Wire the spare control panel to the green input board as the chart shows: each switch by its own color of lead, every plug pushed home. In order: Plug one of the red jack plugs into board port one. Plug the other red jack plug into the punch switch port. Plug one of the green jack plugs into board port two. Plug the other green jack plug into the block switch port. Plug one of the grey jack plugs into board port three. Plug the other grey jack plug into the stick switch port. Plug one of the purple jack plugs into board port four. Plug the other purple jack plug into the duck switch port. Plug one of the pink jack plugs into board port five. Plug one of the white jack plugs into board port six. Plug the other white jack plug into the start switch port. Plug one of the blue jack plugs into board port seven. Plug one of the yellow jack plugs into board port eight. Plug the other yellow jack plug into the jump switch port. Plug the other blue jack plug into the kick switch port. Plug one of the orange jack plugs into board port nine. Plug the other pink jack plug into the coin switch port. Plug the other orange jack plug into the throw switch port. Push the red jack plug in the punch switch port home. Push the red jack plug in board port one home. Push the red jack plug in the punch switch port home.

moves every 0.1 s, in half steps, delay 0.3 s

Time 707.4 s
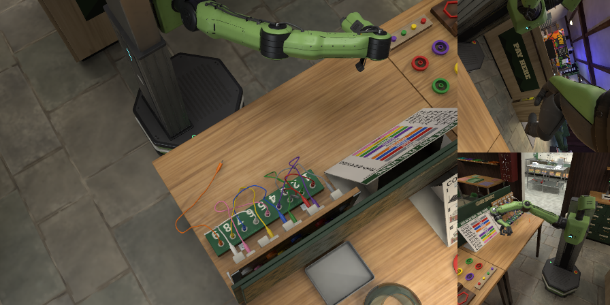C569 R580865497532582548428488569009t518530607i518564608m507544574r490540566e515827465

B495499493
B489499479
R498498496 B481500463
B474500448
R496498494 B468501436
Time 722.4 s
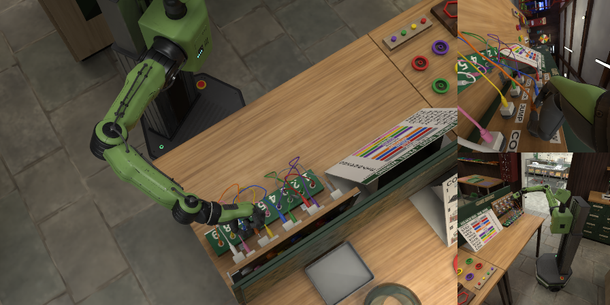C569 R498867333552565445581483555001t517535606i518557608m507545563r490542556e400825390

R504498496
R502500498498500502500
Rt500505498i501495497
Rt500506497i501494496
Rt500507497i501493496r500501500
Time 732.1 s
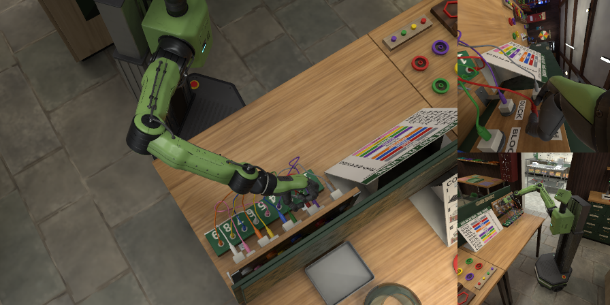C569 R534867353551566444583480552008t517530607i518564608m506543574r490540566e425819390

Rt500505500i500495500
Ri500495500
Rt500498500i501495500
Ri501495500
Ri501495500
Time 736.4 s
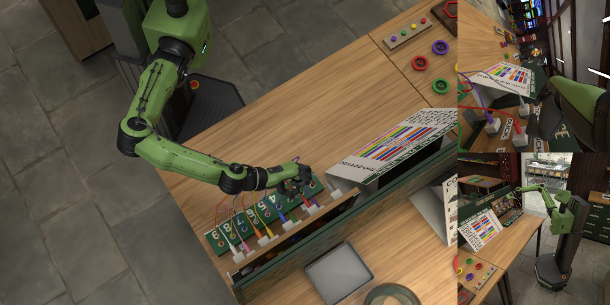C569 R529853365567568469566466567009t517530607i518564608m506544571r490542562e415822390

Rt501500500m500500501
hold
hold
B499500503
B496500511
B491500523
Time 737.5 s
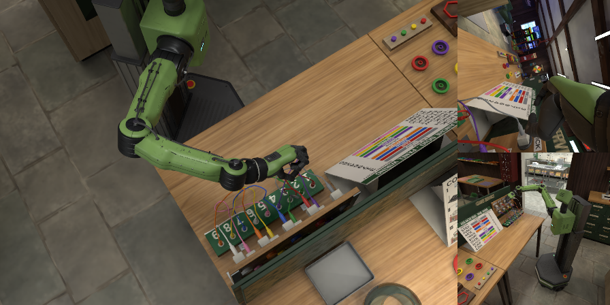C569 R531851376570569481556463574009t518530607i518564608m506543574r490540566e418823390

B469498576
B467498578
B467498579
B467497580
B468498577
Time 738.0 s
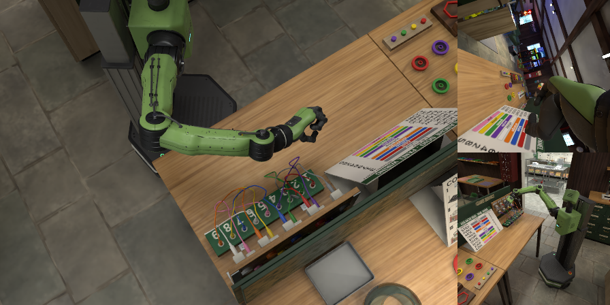C569 R546851408572569498537463585009t518530607i518564608m506543574r490540566e433823395

R500500502 B470498571
B473498565
B475498559
R502500500 B479499549
B484499538
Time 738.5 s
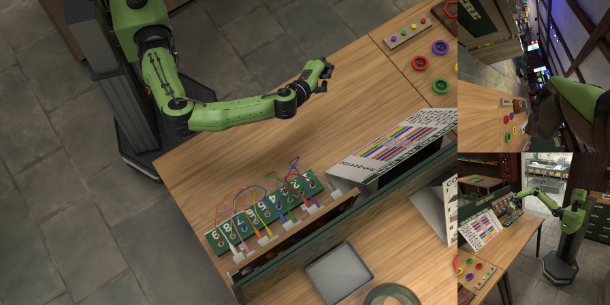C569 R553851449570569519511464592009t518530607i518564608m506543574r490540566e448823404

B488499528
R502500498 B493499516
R502500496
hold
hold
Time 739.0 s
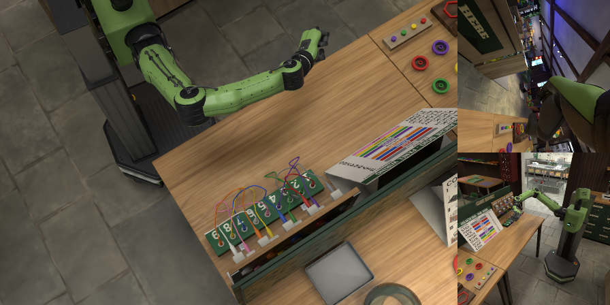C569 R551851474566569530495464593009t518530607i518564608m506543574r490540566e456823412

hold
hold
R539520481501516484500 B500500500
R575544457502534468500
R584558438502544464500
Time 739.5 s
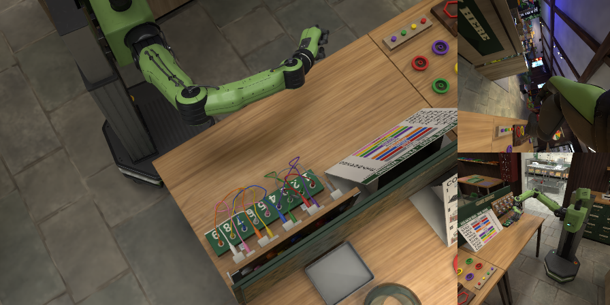C569 R551851475565569531494463593009t518530607i518564608m506543574r490540566e456823412

R574558429500548466500
R559558422498550470500
R547562417498554474500
R537568413497556482500
R524574412495558488500
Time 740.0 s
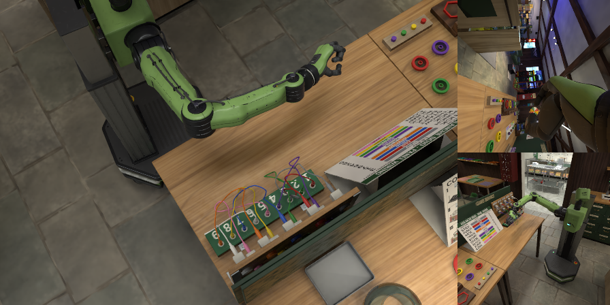C569 R568861462586551510512462592009t518530607i518564608m506543574r490540566e458837407

R510572413494558494500
R496570414492558501500
R483574419492558507500
R473576424495558512500
R468570432495556516500
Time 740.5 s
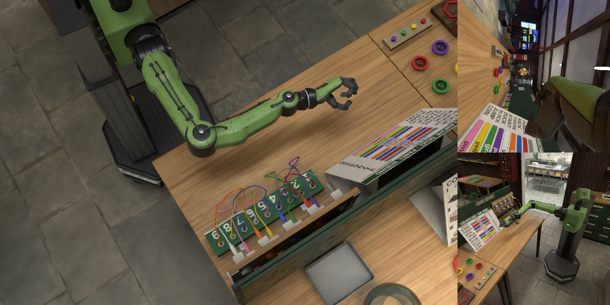C569 R576878437585537464550461577009t518530607i518564608m506543574r490540566e458862403

R462560440495556520500
R460538446498556524500
R461514448498554526500
R458482447498552528500
R454460443500550528500
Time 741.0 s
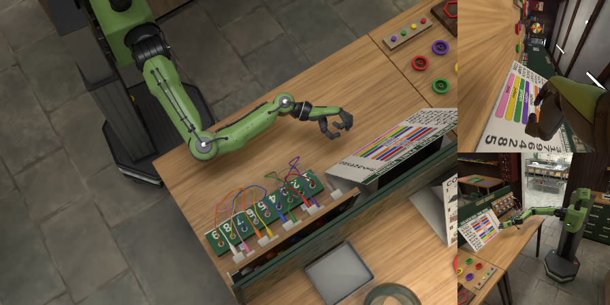C569 R568897416551542425586472543009t518530607i518564608m506543574r490540566e457885406

R452466445502542524500
R455486449501534520500
R465514458499522512500
R476532469496512504500
R487526483
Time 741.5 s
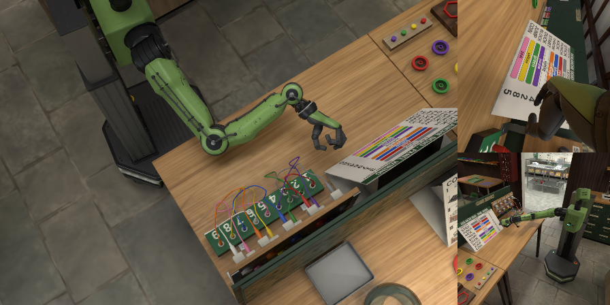C569 R555895402503549413600496501009t518530607i518564608m506543574r490540566e466894416

R496508494
hold
hold
hold
hold
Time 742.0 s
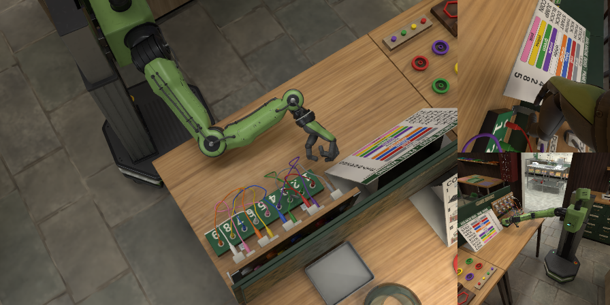C569 R549899396491548413599501490009t518530607i518564608m506543574r490540566e464893414

hold
R486512477496506500500
R475522456490512501500
R475524450490512501500
R481520459492508501500
R488516469494506500500
R490512475496506500500
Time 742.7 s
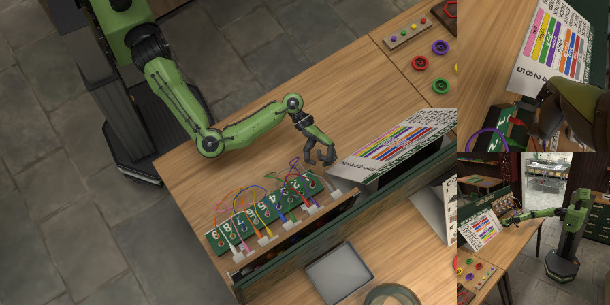C569 R546901391487544411599501485009t518530607i518564608m506543574r490540566e462891411

R495514478498504500500
R497514480
R499516484
R499518488
R499516492
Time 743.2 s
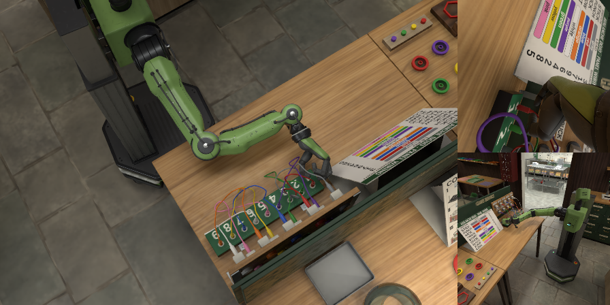C569 R543906382481540410598500479009t518530607i518564608m506543574r490540566e458888408

R500512494
R498506496
hold
hold
hold
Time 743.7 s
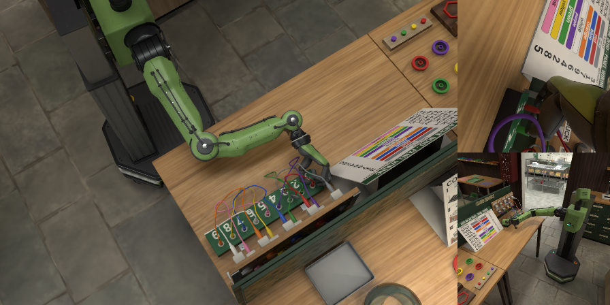C569 R542910379481540410598500479009t518530607i518564608m506543574r490540566e457888407

hold
Rt500505500i501495500
R500500500
Ri500495500
Ri500495500
Rt500496500i500495500
Rt500501498i501496498
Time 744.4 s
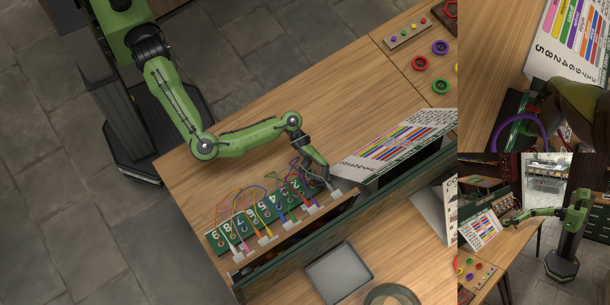C569 R542910379481540410598500479004t518533607i519561608m506543574r490540566e457888407

R500502500t501510494i502491493m500500497r500500498
R498504500500498500500t502518490i504485489r500500497
R498504502t502518490i503484489m500500497r500500497
R500506502t503518490i504482489m500500497r500500497
R500508502500498500500m500500497r500500497
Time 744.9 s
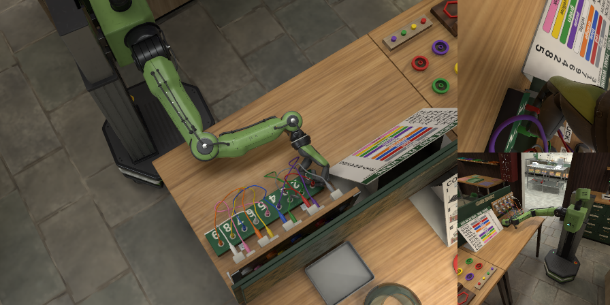C569 R542910379481540410598500479001t518534606i519556607m506544573r490540566e457888407

R500510500m500500497r500500497
Ri504482488m500500497r500500497
R498512500
Rm500500497r500501497
hold
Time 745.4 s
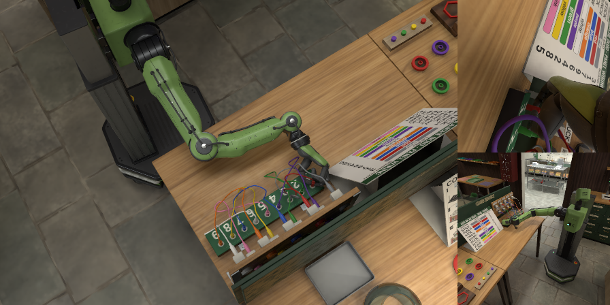C569 R542911379482539410598499481000t517536605i519556607m506544568r490540560e457888407

hold
Rm500501498r500501499
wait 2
R498504500
R498502500
R498500500
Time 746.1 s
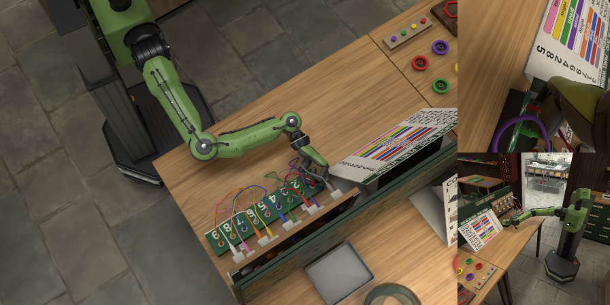C569 R542911379482540410598499481000t517536605i519556607m506545563r490542556e457888407

R498498500
R498498500
R498498500500500500500
hold
hold
R500498502
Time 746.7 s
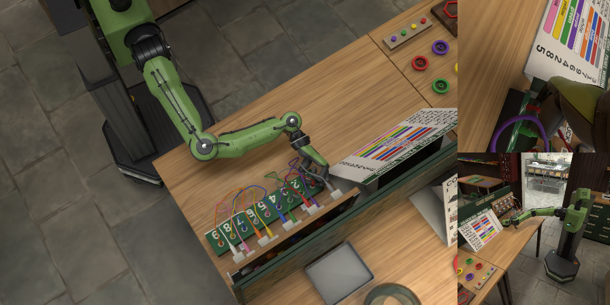C569 R542911379482539410598500480000t518536605i519556607m506545563r490542556e457888407

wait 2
R500496502
hold
R498494502500502500500
R498492502
R500492502
R500492502500500500500
hold
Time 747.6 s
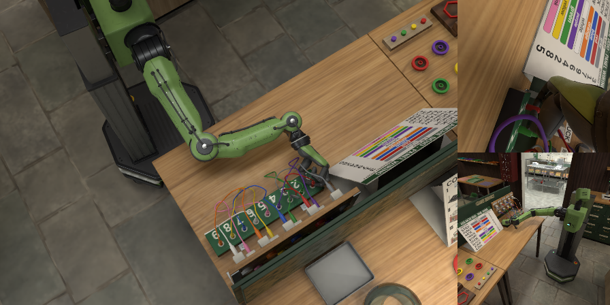C569 R542911379481539410598500480000t519536605i519556607m506545563r490542556e457888407

hold
hold
R498492504
R498490504
R498490502500502500500
R498490502
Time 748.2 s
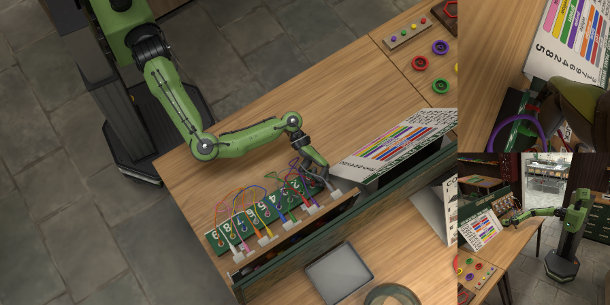C569 R542910379481539410598500479000t519536605i519556607m506545563r490542556e457887407

hold
R500498502
hold
R500502502
hold
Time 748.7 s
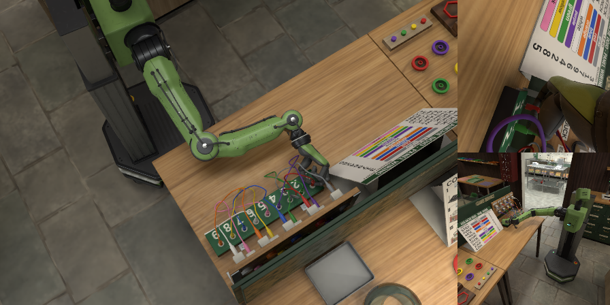C569 R542908379480539410598500478000t519536605i519556607m506545563r490542556e458887407

hold
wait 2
R500504500
R500506500
R500510500500498500500
R500512500
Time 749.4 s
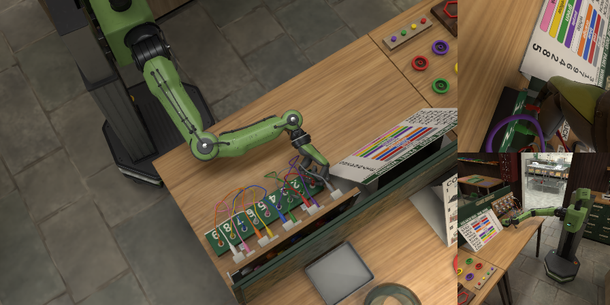C569 R542909379480539410598500479000t518536605i519556607m506545563r490542556e458887407

R500510500
R498510500
R500514500500498500500
R500514500
R498516500500498502500
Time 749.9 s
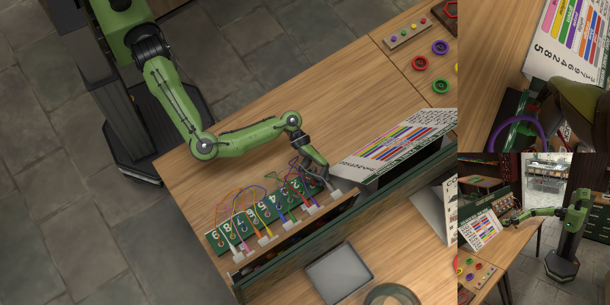C569 R542910379481539410598500479000t518536605i519556607m506545563r490542556e457888407

R498518500
hold
R498518498
hold
hold
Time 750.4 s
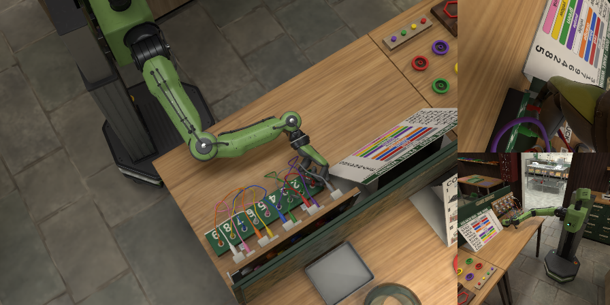C569 R542910379483539410598499481000t517536605i519556607m506545563r490542556e457888407

R498510500
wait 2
R498504500t502509496i502490495
R498498500t500501500i500499500
R498498500t500499500i500501500
R498498500500500500500t500498500i500502500
R498494500500502500500t500496499i500503499
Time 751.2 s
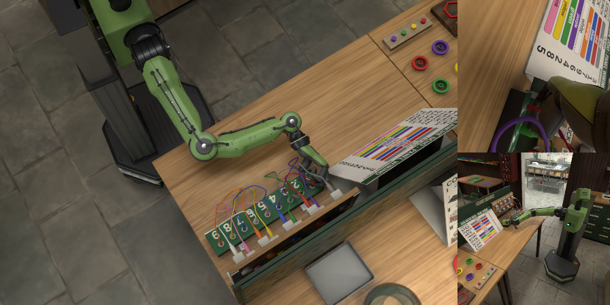C569 R542911379482539410598500480001t517535606i519557608m506545563r490542556e457888407

R500490500t500494501i499505499m500499503r500499502
R500490502t500497500i499505499m500499507r500499505
R500488506t501499501m500498507r500499506
R501484510i500501500m500500506r500499506
R501482512m500500505r500499505
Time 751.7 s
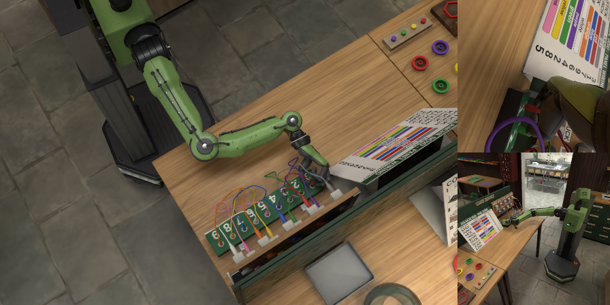C569 R542910379481539410598500479009t517529606i518563607m506544566r490541558e457888407

R499484514
R501482520502498500500
R510476537506494500500r500500501
R519472553510490499500
R524472559512488499500
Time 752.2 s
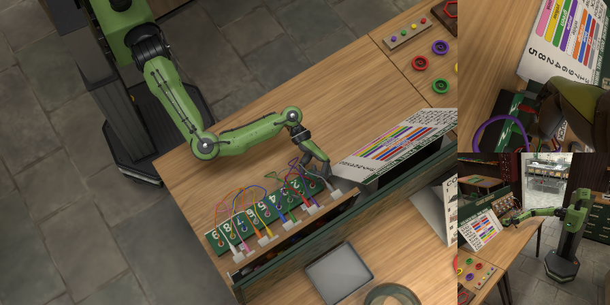C569 R543906382481540410598500480009t518530606i518564607m507543574r490540565e458887408

R525476552512488499500
R516484533
R505494512502496500500
hold
R500500500500500500500
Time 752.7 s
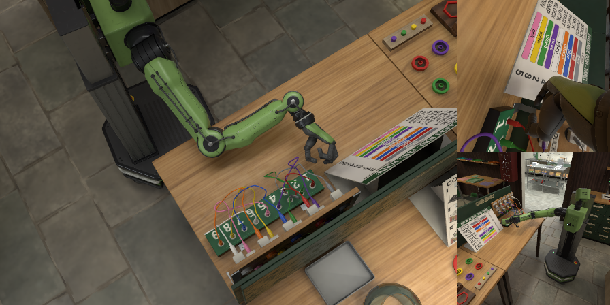C569 R549900395490548413599501488009t518530606i518564607m506543574r490540566e463892413

R500500500
hold
hold
hold
hold
R513490511503496514500
